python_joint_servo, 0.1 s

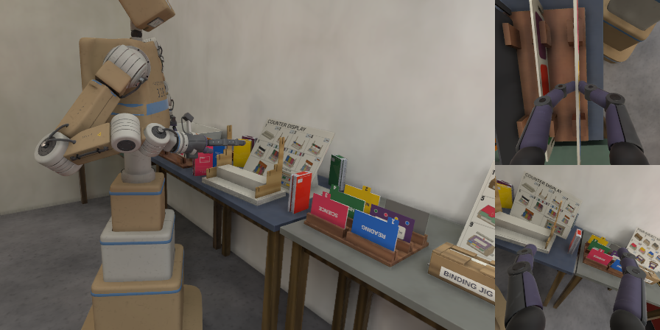R joints -37 21 50 139 -58 11 116, 305 -306 263, 81 55 -20, 58 -74 35, 126, tips 0 -74 146, 0 74 147. L joints 23 112 -97 111 -7 18 118, 90 526 77, 17 -29 -94, -87 -50 0, 0, tips 0 7 145, 0 -7 146. Torso joints 561. Base. Camera 225 -1338 506, 14 95 -28, 99 -13 5
right.servo_j([-0.641, 0.359, 0.867, 2.429, -1.021, 0.186, 2.024])
right.gripper.move(0.126)
right.move_thumb(0.000, -0.074, 0.146)
right.move_index(0.000, 0.074, 0.147)
left.servo_j([0.409, 1.962, -1.701, 1.937, -0.116, 0.310, 2.066])
left.gripper.move(0.000)
left.move_thumb(0.000, 0.007, 0.145)
left.move_index(0.000, -0.007, 0.146)
torso.move(0.561)
base.move(0.000, 0.000, 0.000)

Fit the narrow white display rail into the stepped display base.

left.servo_j([0.410, 1.964, -1.690, 1.941, -0.124, 0.313, 2.067])
left.move_thumb(0.000, -0.022, 0.124)
left.move_index(0.000, 0.037, 0.110)
